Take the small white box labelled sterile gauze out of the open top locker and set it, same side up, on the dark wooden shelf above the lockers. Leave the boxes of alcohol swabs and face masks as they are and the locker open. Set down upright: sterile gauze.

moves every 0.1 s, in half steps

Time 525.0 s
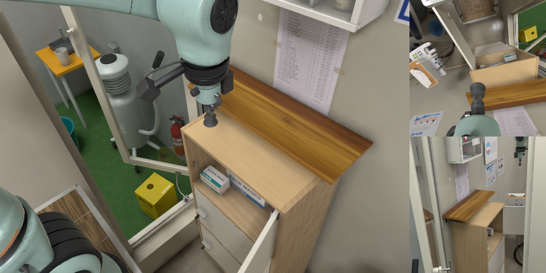C545 R496590348500600500436500577040e427507293

R498498499
R502514505502506501500
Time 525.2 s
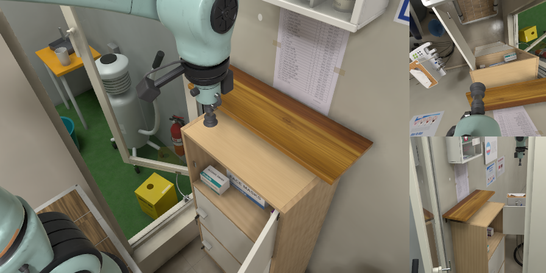C545 R496590348500600500436500577040e427507293

R510540513504516502500
R517570522507526503500
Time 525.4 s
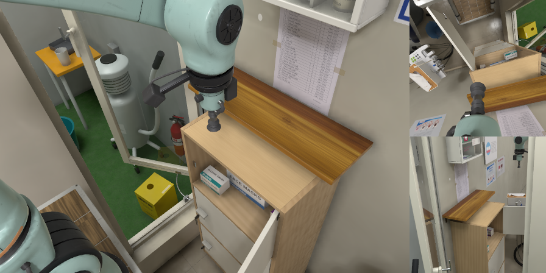C545 R497596350499600502442498581040e429507296

R520596532512536503500
R520608536512542503500
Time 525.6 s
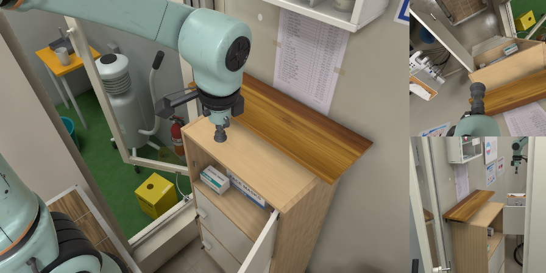C545 R500608354498600506455493589040e435507302

R515612536512546503500
R509614536513548501500
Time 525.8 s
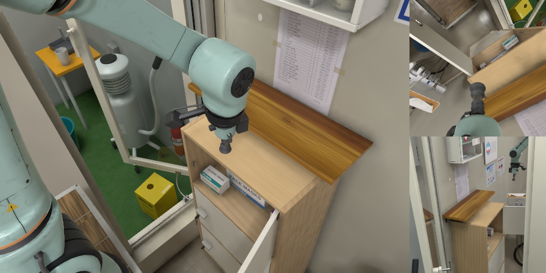C545 R502620358499599511471489595040e443508310

R504614534513548501500
R502614531512550498500
